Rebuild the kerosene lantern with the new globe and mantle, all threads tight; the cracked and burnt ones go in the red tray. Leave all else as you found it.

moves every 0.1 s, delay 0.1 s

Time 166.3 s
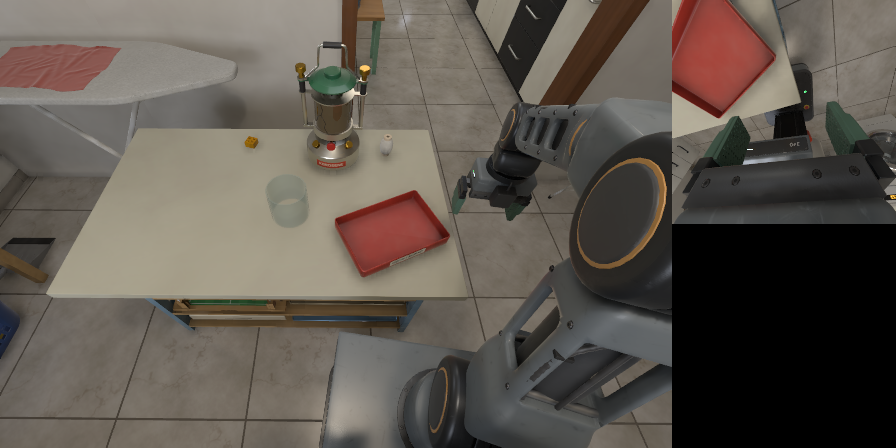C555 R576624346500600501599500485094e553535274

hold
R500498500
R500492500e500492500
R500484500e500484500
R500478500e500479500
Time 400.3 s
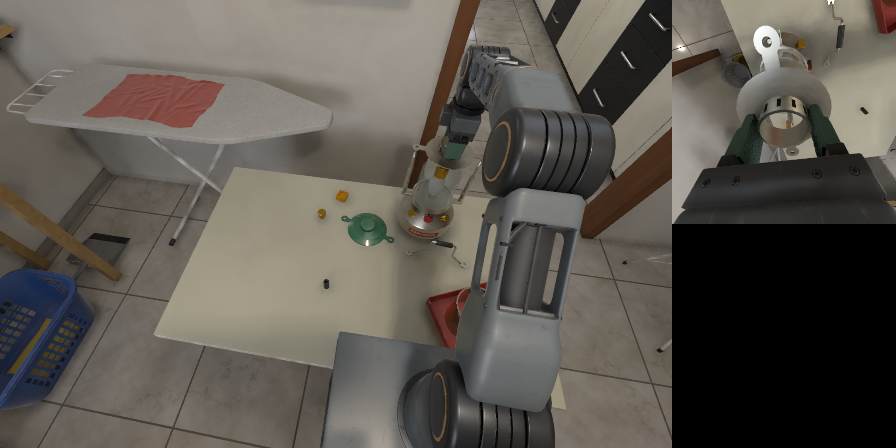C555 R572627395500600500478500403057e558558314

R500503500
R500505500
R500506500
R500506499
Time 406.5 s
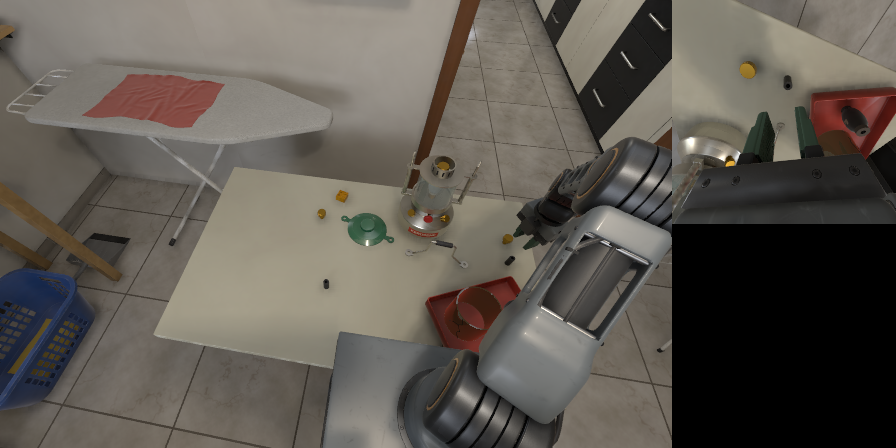C555 R626674356500600501535500406029e587565306

R503537497500499500500
R501524499
R501513500
R500507500
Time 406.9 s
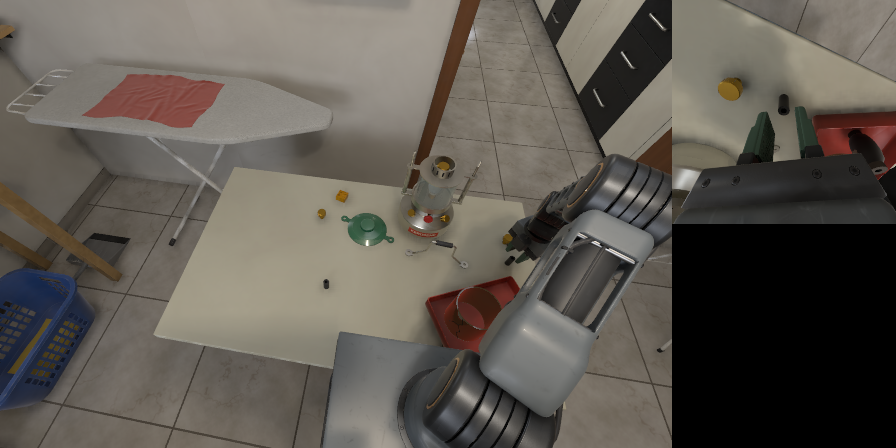C555 R627688355500600500537500407029e592575310

R500503500
hold
hold
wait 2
R499508500
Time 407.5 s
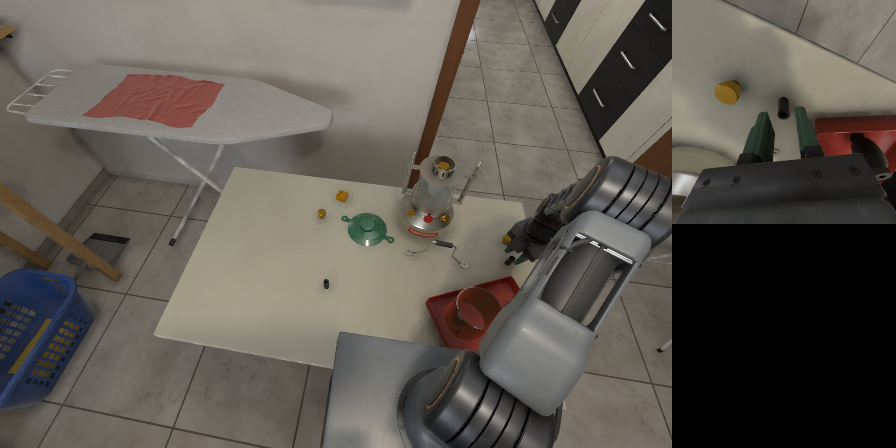C555 R627689355500600501537500407029e592576311

R499515500
R499516500
R500512500
R500508499
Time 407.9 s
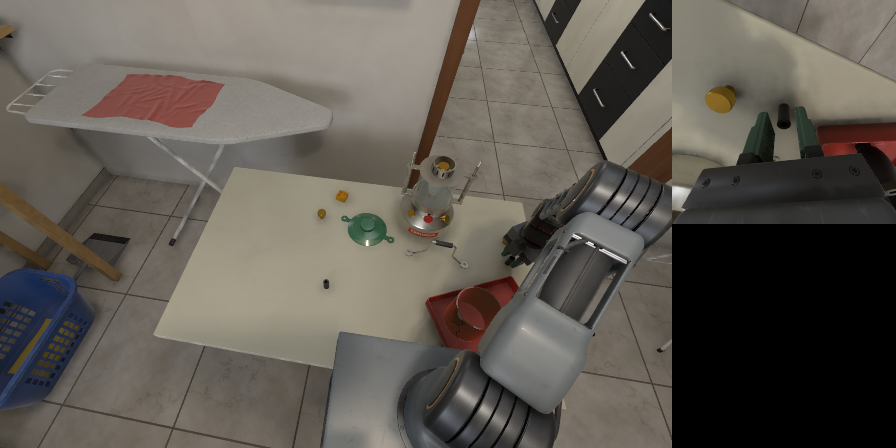C555 R627695355500600500537500407029e593579312

R500505499
R500502500
hold
R500500500500499500472
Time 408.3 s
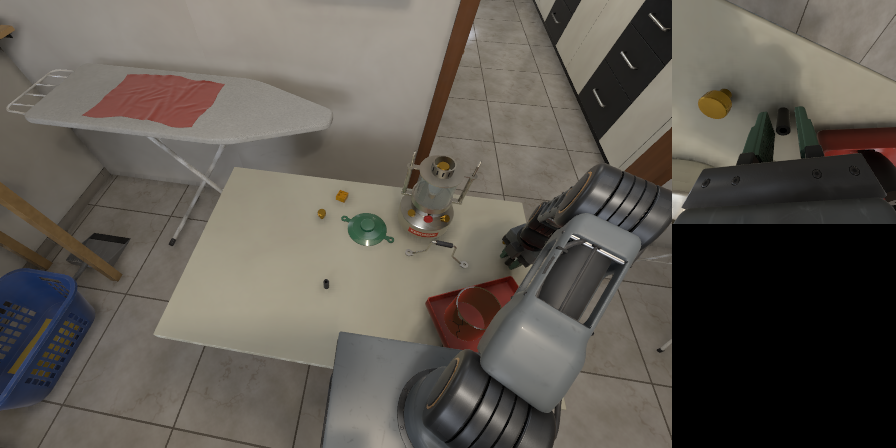C555 R627696355500600501537500407029e593581313

hold
R500500500500500500500
hold
hold
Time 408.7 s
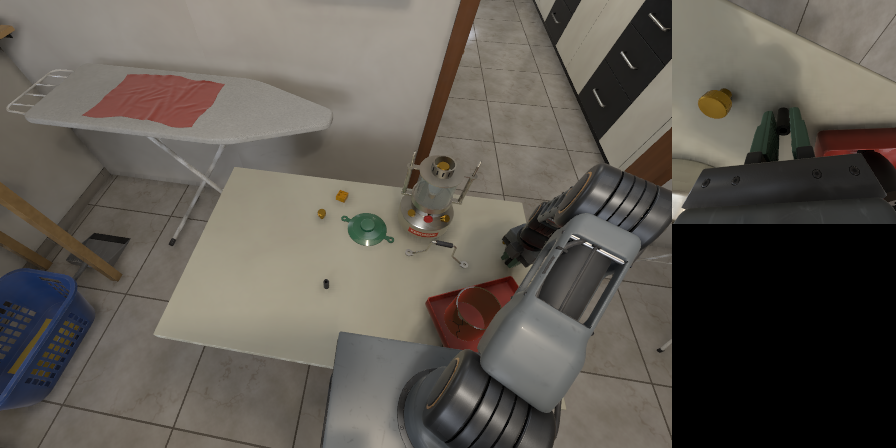C555 R627696355500600500538500407016e593581313

hold
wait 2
R500494500
R500486501
R497473503500497500500
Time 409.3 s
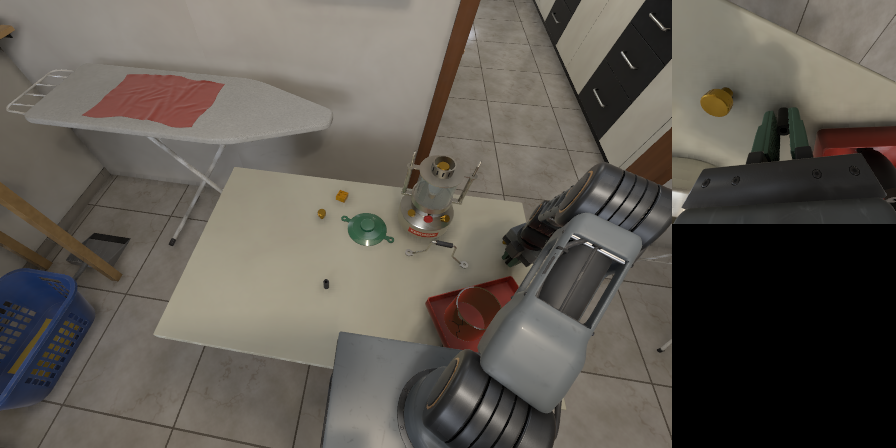C555 R627695355500600501538500407015e593580313

R493461507500493500500
R487452513500489500500
R482448518500487500500
R478447522500487500500
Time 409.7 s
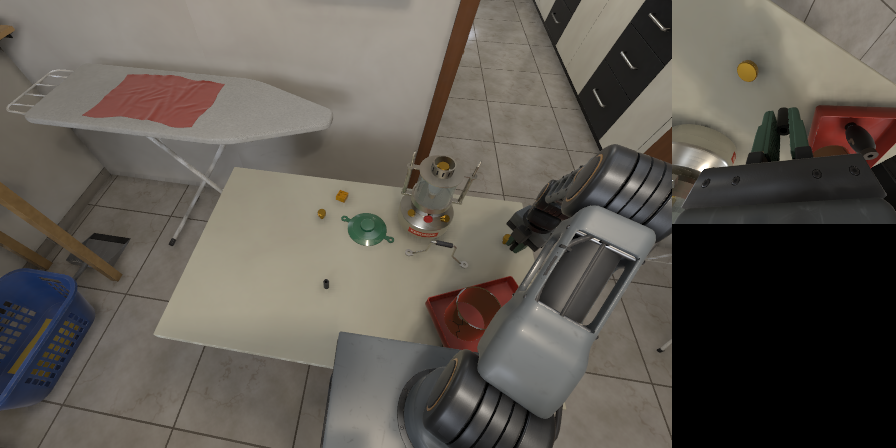C555 R623678359501600501548501412015e588570310

R476448524499487501500
R475450526499488501500
R474452527500489500500
R473453527500488500500
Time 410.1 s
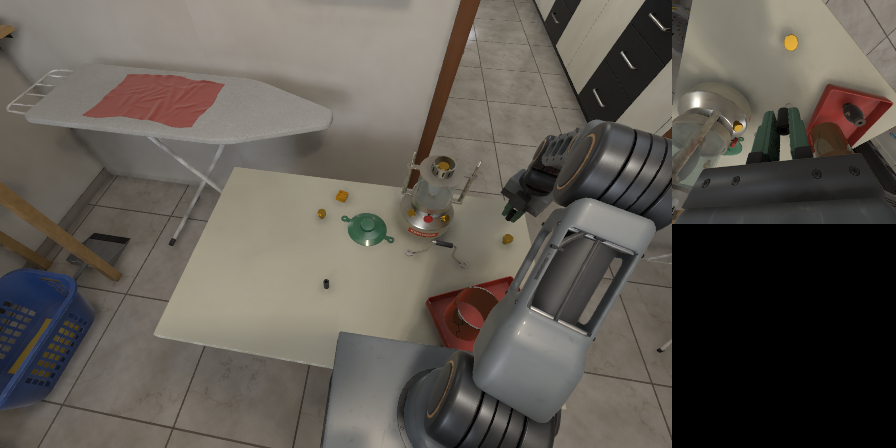C555 R613656369500600500563500422015e579560308

R472453528500487500500
R471455529500487500500
R471457530500487500500
R474464527500486501500
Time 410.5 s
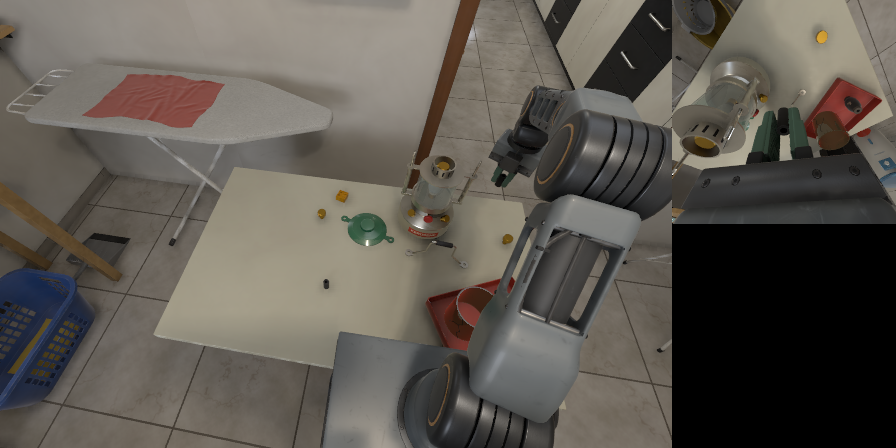C555 R601636381501600501577500436015e570556308

R479473522500486501500
R484484516500489500500
R489492511500492500500
R494499506500495500500
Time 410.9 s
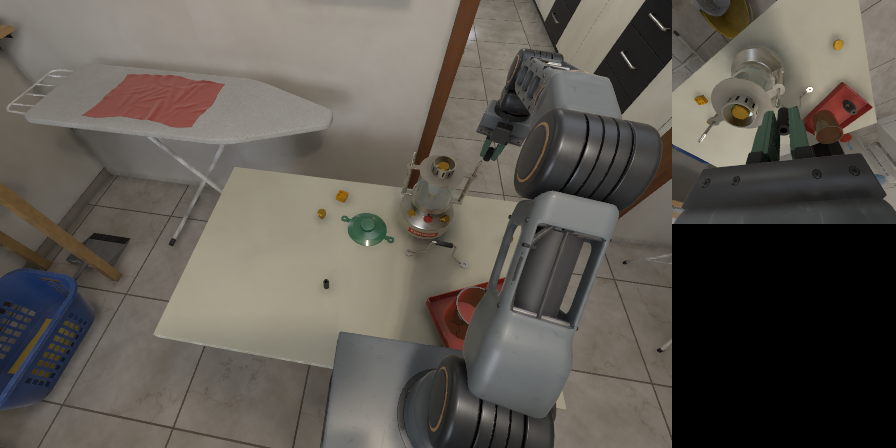C555 R592626389500600500587500450015e566557311

R498503502
hold
R500501500
hold
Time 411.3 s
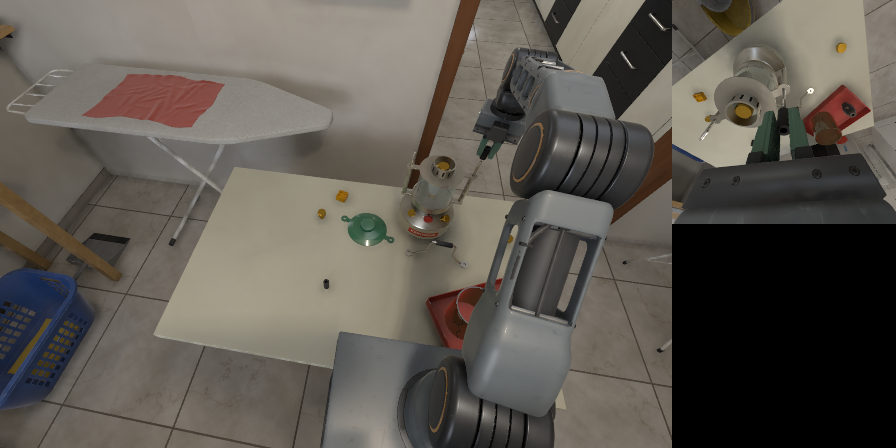C555 R591627390500600500588500453015e566558312

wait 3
R500502500
R500504500
R500505500
R500505500
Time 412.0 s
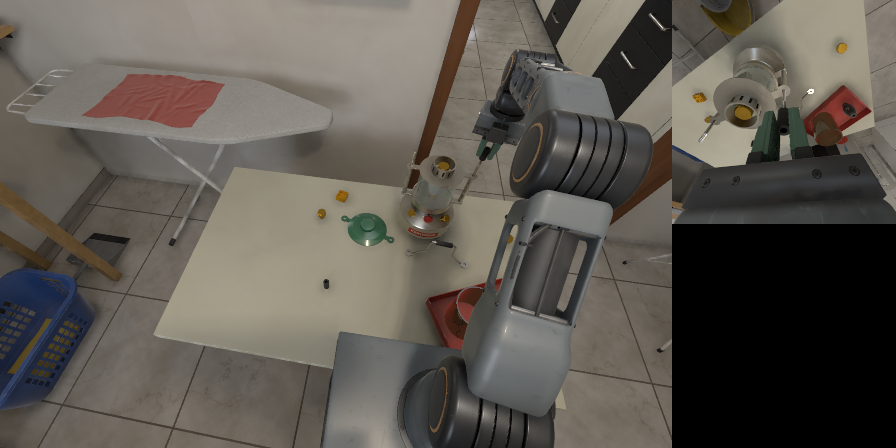C555 R591628390500600500588500453015e566558312

R500506500
R500506500
R500506500
R500505500
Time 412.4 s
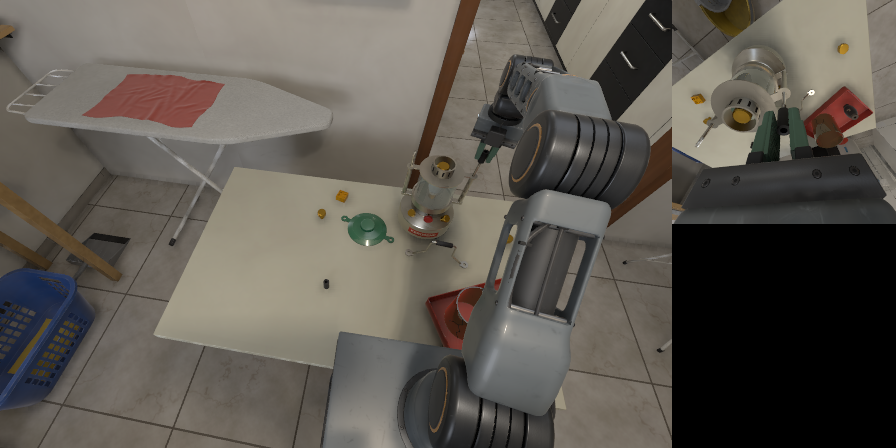C555 R591630390500600500588500453015e566559312

R500506500
R500506500
R500506500
R500505500
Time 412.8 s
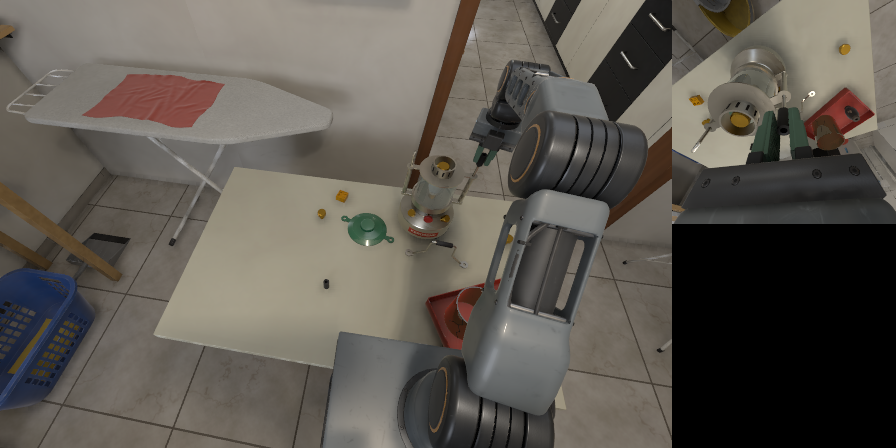C555 R591633390500600500588500453015e566560313

R500505500
R500505500
R500506500
R500506500
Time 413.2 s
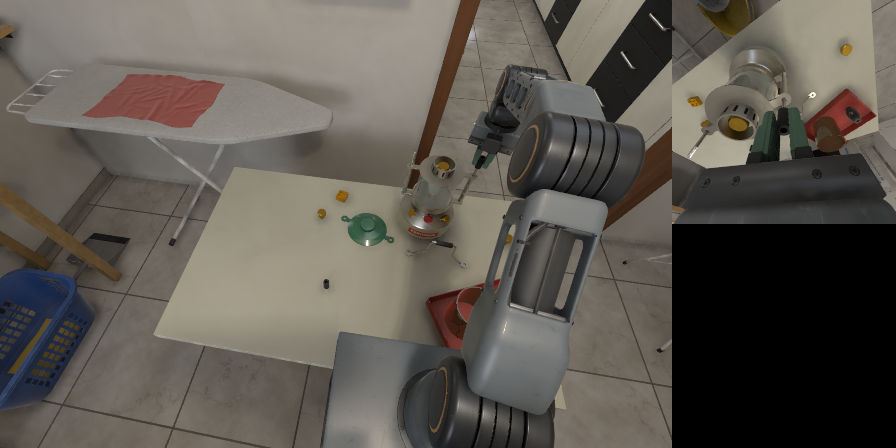C555 R591635390500600500588500453015e566560313

R500505500
R500505500
R500505500
R500506500
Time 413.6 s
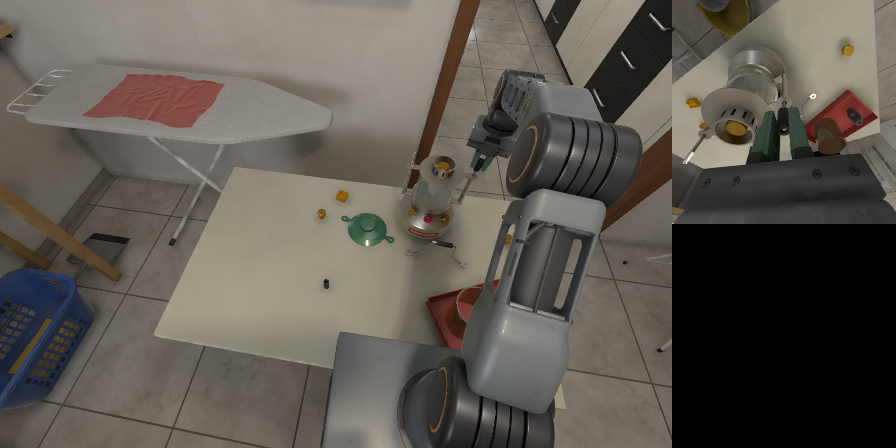C555 R591637391500600500588500453015e566561314

R500506500
R500506500
R500505500
R500505500
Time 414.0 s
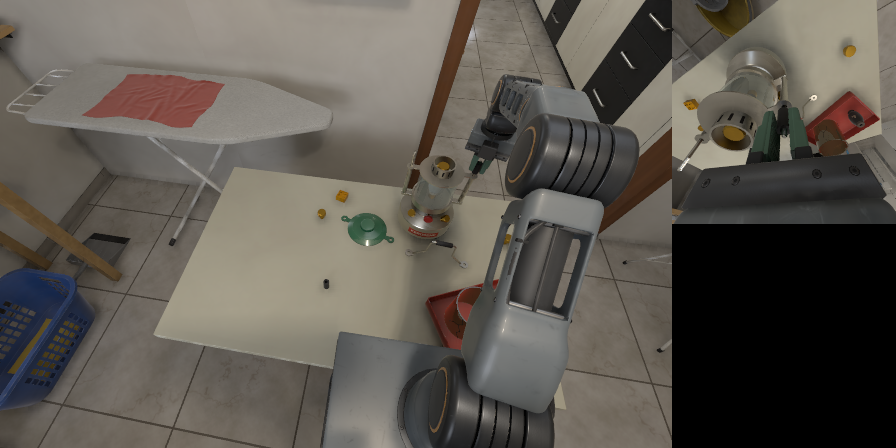C555 R591640391500600500588500453015e567562315

R500505500
R500506500
R500506500
R500505500
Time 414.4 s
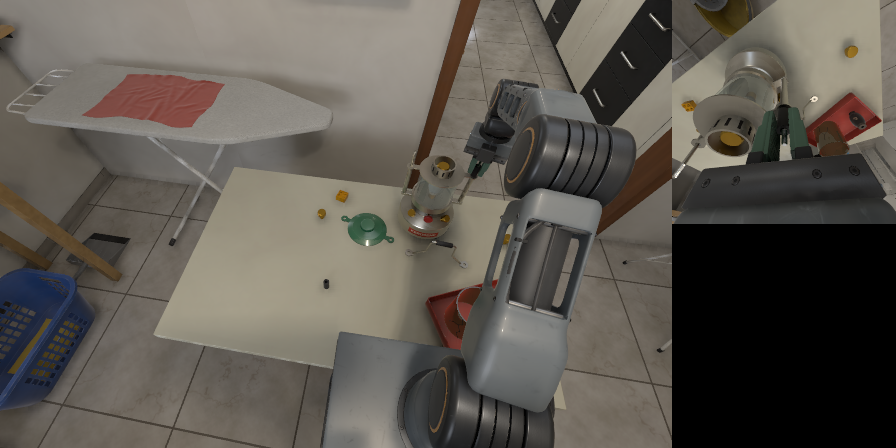C555 R591642391500600500588500453015e567562315

R500505499
R500500500
hold
hold
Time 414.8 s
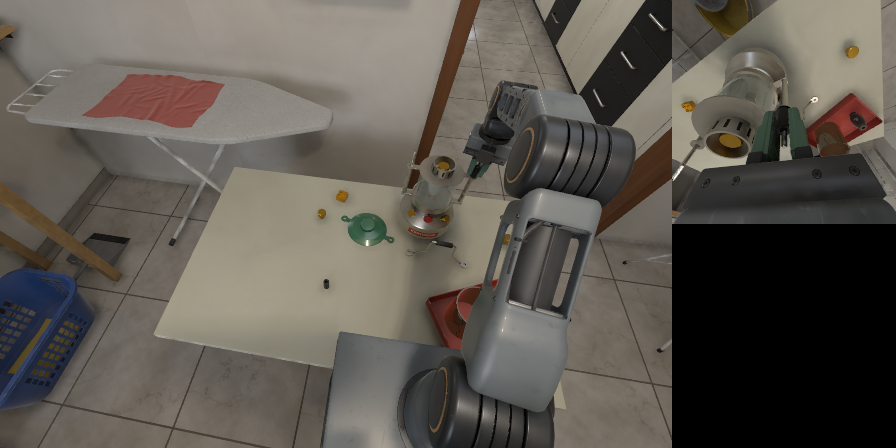C555 R591642391500600501588500453015e567562315

hold
hold
hold
R500500500500500500513
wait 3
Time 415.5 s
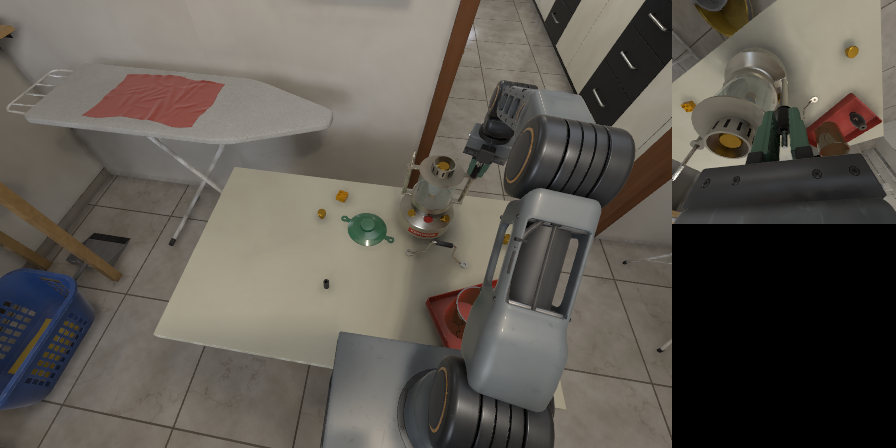C555 R591642391500600500588500453020e567563315

hold
hold
R500491500
R500481500
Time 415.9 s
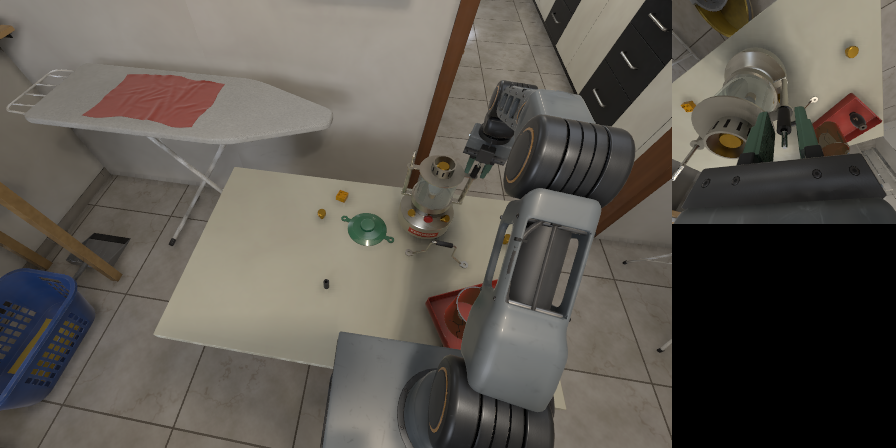C555 R591642391500600500588500453028e567563315

R501472500
R500471499
R494479497
R486489493
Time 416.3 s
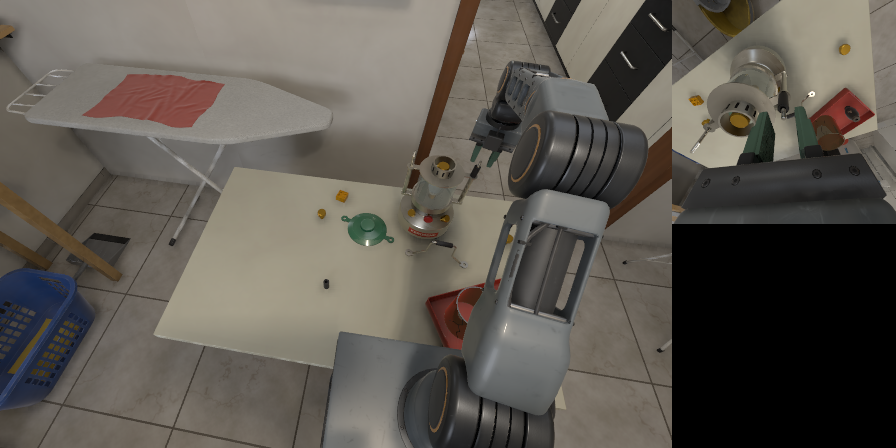C555 R591631390500600501588500453028e566560313

R473501485
R461511478
R452519473
R449524471500500501500
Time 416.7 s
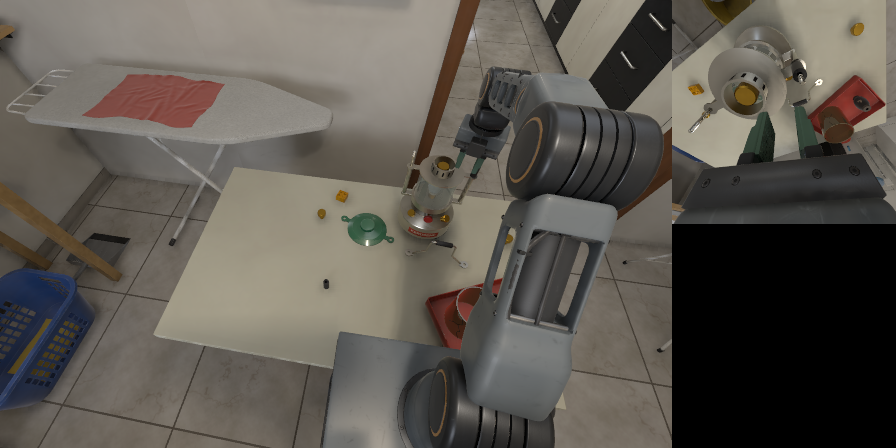C555 R578633383501600501588500453028e561553308

R448527470
R449528471
R449529472
R450530472
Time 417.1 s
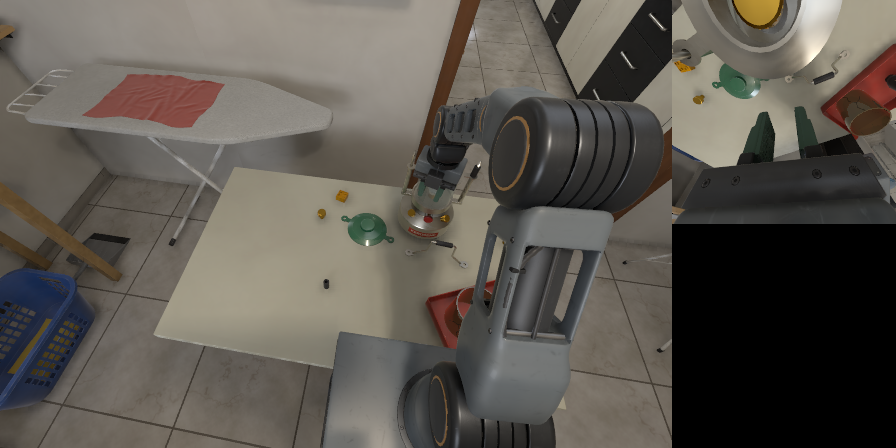C555 R556645371500600501588500453028e552547302

R450531471500500500500
R450532472
R450533472
R451533473
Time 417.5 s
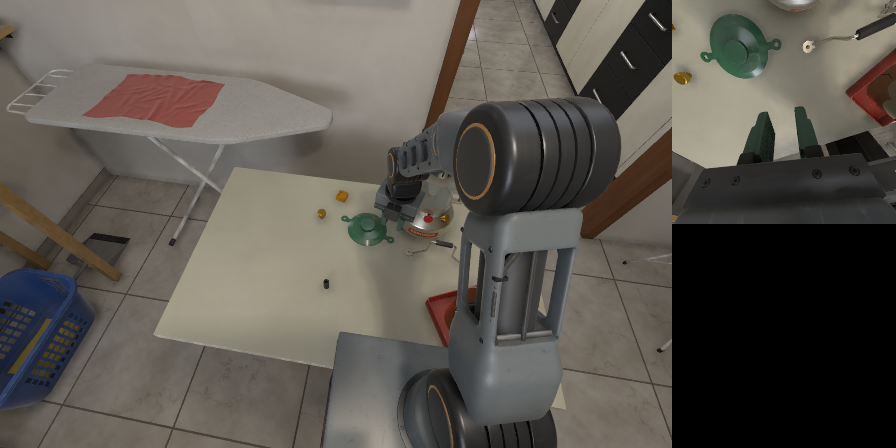C555 R535658359500600501588500453028e543547301

R452533473
R452534473
R452534473
R453535474
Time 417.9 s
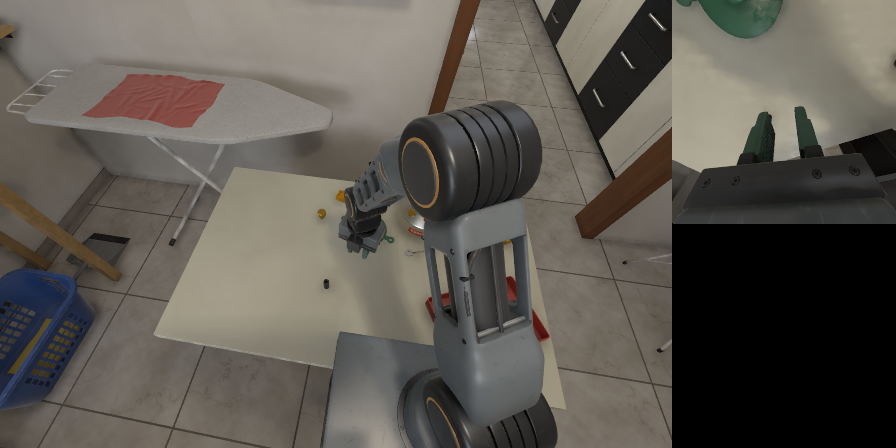C555 R514672348500600501588500453028e532551304

R458533478
R466529482
R477522488
R486515493
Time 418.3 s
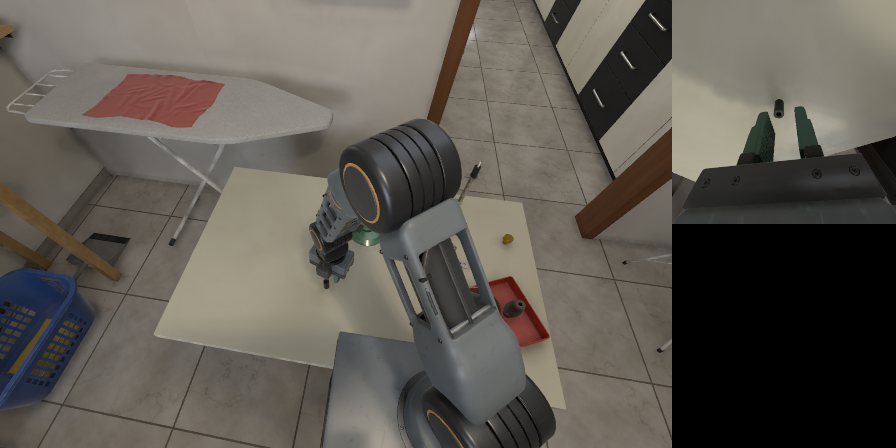C555 R498686339500600501588500453028e518559307

R493509497
R496506499
hold
R500501500
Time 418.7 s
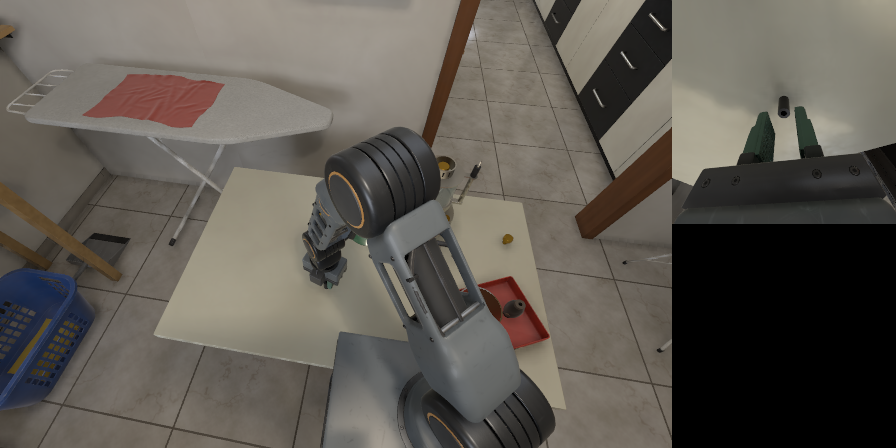C555 R495689337500600501588501453028e514562308

hold
hold
hold
R501507500
R501514500
